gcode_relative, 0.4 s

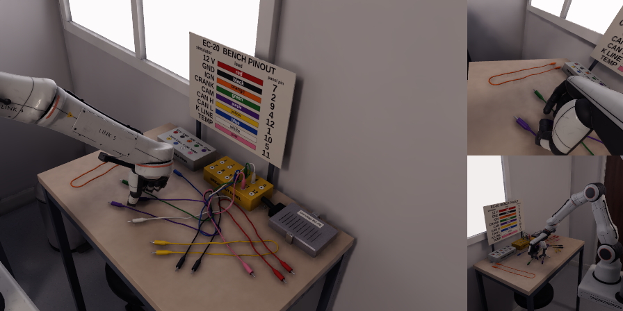R 543 47 16, -20 24 -95, 77 63 0, 3, tips 24 48 155, 26 85 157, 9 61 105, -14 57 94, -30 55 85. Base. Camera 54 -709 778, 64 52 -57, 66 -75 6

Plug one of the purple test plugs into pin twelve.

G91 G1 X20.9 Y-25.9 Z26.5 A0.0 B0.0 C0.0 S3.5
